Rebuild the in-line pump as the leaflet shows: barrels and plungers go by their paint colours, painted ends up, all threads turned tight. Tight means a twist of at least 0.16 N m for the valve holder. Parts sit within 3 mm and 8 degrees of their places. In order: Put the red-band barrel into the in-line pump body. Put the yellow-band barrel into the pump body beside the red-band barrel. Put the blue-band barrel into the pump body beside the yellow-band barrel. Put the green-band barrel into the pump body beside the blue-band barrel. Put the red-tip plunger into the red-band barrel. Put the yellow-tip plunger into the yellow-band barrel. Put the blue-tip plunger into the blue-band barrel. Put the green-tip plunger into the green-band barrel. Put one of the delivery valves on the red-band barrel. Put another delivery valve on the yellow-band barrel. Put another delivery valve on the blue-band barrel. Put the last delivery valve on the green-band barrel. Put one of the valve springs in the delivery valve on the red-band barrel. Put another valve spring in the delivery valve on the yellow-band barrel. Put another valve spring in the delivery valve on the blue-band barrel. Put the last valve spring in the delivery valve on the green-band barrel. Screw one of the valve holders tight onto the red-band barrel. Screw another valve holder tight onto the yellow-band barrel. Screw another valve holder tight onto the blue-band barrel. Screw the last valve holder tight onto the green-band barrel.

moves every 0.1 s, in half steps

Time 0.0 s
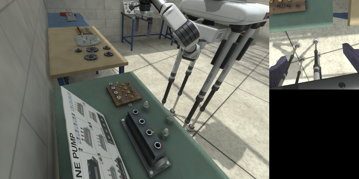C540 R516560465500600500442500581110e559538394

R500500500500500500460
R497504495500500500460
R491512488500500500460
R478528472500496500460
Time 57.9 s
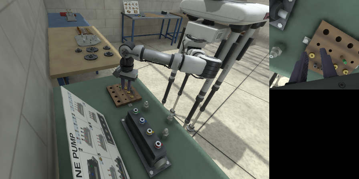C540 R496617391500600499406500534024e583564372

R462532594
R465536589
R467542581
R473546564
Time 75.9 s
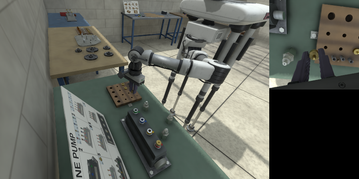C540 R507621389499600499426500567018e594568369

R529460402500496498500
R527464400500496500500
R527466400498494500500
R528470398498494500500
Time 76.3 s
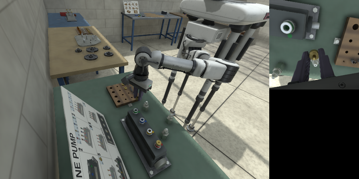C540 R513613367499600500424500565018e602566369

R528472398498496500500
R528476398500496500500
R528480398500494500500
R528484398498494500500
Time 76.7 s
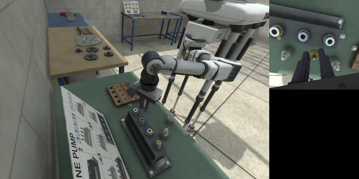C540 R520607342499600500421499561018e604565370

R528490398498496500500
R525500409498496500500
R518512428
R511518451498498500500
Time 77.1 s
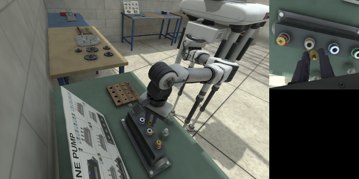C540 R525607324500600500419500559018e602565370

R505520477
R501518494
hold
hold
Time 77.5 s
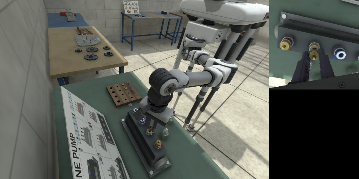C540 R526610322500600499419500559018e601567369

hold
R500510500
R500520500
R500520500
R500514500
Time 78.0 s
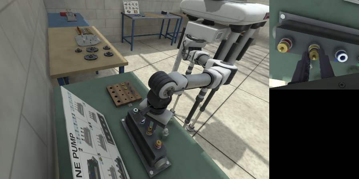C540 R526613322500600499419500559018e602568369

R500508502
hold
R500500500
hold
R500500500500500500515
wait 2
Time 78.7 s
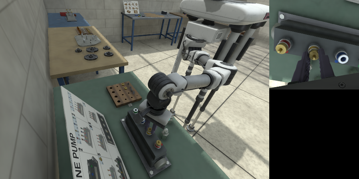C540 R526614322500600499419500559018e602569369

hold
hold
hold
R500498500
R500488500
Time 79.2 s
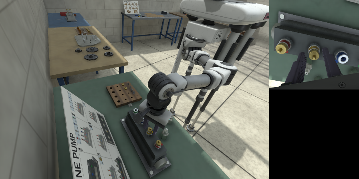C540 R526614322500600499419500559033e602569369

R500474502
R494462517
R488458536
R481470565
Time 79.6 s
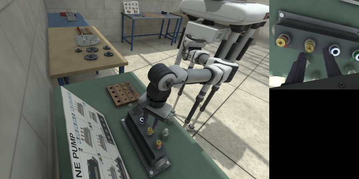C540 R524607326500600499419500559033e602565370

R473486590
R469498600
R468508604
R470516604
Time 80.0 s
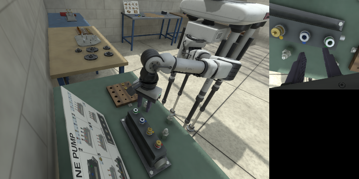C540 R518606347500600498419501559033e603563370

R470520604
R468522604
R468524604
R469528602
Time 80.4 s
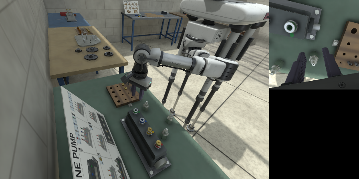C540 R511611370500600499419501559033e600564370

R469530600
R471532598
R471534598
R469536598
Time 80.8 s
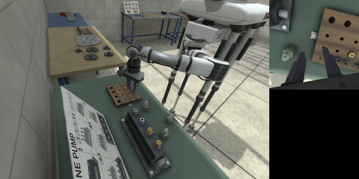C540 R504618391500600499419501559033e591566370

R469540598
R472544596
R473546590
R476548579
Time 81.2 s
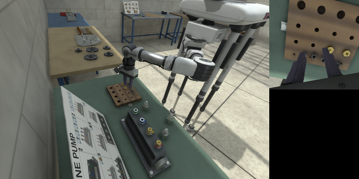C540 R498626410500600499419501559033e578569373

R480548561
R490550537
R496550516
R499538504
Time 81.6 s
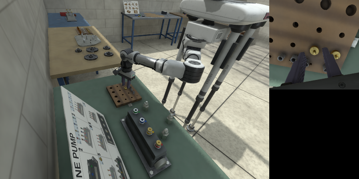C540 R495639421500600499419501559033e571573374

R498524500
R500512498
hold
R500500500
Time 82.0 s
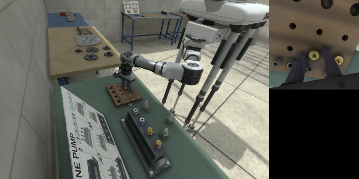C540 R495642421500600499419500559033e570575374

hold
R500500500500500502478
hold
hold
hold
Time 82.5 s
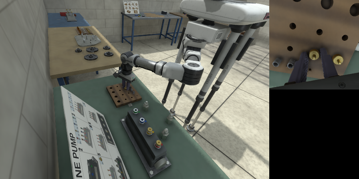C540 R495642421499600499419500559019e571575374

hold
hold
R500498500
R500488500500500498490
R501474496
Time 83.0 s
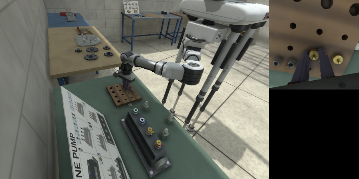C540 R495641421500600499419500559019e571575374

R505458477500500500500
R510448455
R517444434e548484486
R523446419
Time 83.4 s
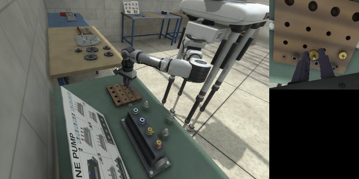C540 R497631412499600499419500559018e577570372

R525450409
R524454405
R526460405
R526462405
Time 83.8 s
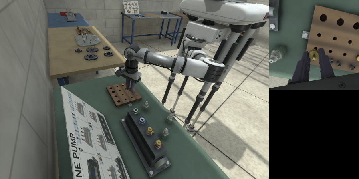C540 R502622394499600500419500559018e590567370

R524464403
R524464403
R526468403
R527470401
